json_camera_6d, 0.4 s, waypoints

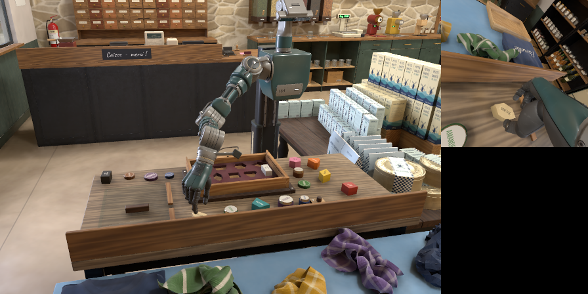R -65 190 1131, 0 91 40, -47 36 -81, 28, tips 15 17 124, 15 77 125, 7 43 74, -10 40 66, -22 39 60. Base. Camera 699, 1 -92 -40
{"arm": {"position": [-0.065, 0.190, 1.131], "rotation": [0.882, 0.193, -0.429, -0.470, 0.355, -0.808], "gripper": 0.028, "thumb": [0.015, 0.017, 0.124], "index": [0.015, 0.077, 0.125], "middle": [0.007, 0.043, 0.074], "ring": [-0.010, 0.040, 0.066], "little": [-0.022, 0.039, 0.060]}, "base": [0.000, 0.000, 0.000]}

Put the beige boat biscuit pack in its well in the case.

{"arm": {"position": [-0.067, 0.220, 1.142], "rotation": [0.883, 0.192, -0.429, -0.470, 0.355, -0.808], "gripper": 0.013, "thumb": [0.015, 0.029, 0.124], "index": [0.015, 0.065, 0.125], "middle": [0.007, 0.043, 0.074], "ring": [-0.010, 0.040, 0.066], "little": [-0.021, 0.039, 0.060]}, "base": [0.000, 0.000, 0.000]}
